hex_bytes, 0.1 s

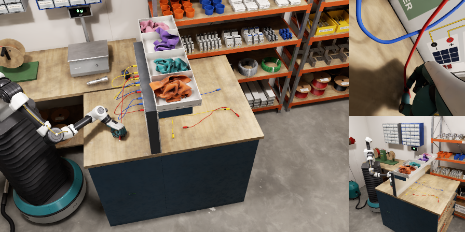R -404 1684 1370, 7 89 -44, 100 -7 1, 2, tips 17 34 107, 19 58 109, 6 43 74, -10 40 66, -21 39 60. Base. Camera 1691, -2 73 68, 100 3 0

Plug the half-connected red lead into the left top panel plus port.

8018007F9800800800FFF80583F7E08097C97DB8008007F38008007F38067FB7F2800800800
